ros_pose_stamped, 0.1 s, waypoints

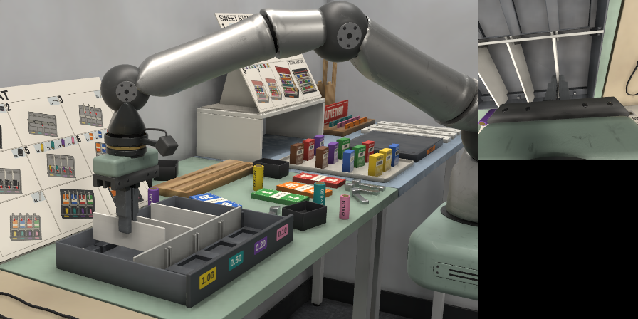R 518 489 67, 0 0 -100, 0 100 0, 3. Base. Camera -153 1290 415, 49 -84 -22, -86 -50 2
pose: {position: {x: 0.5179, y: 0.4892, z: 0.0671}, orientation: {x: -0.001, y: -1.000, z: -0.001, w: 0.000}}
gripper: {position: 0.0030}
base: {forward: 0.0000, left: 0.0000, turn_left: 0.000}

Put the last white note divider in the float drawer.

pose: {position: {x: 0.5179, y: 0.4892, z: 0.0599}, orientation: {x: 0.000, y: -1.000, z: -0.001, w: 0.000}}
gripper: {position: 0.0000}
